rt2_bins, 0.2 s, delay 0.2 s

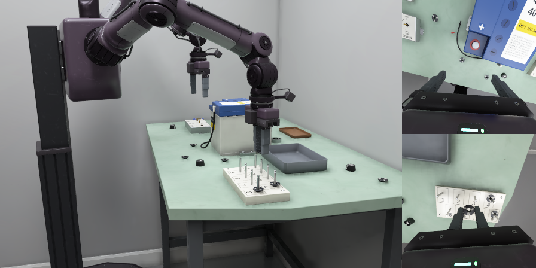R 433 -537 113, 0 0 -100, 0 -100 0, 27. L 440 -62 226, 0 0 -100, 0 -100 0, 110. Base. Camera -121 -1441 403, 37 90 -23, 92 -38 -2

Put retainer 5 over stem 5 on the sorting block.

0 119 148 121 128 128 128 216 128 128 128 128 128 128 0 128 128 128
